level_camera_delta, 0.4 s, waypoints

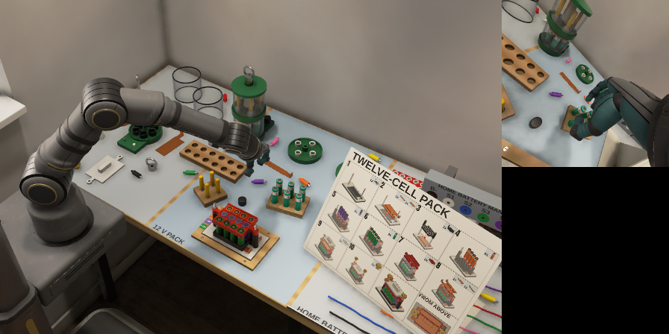R 21 1077 1114, 0 100 0, 60 1 80, 20, tips 14 16 91, 14 60 91, 5 37 62. Base. Camera 2029, 0 69 72, 100 0 0

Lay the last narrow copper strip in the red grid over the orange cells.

R549527609500507499497t500503500i500498500m500500500
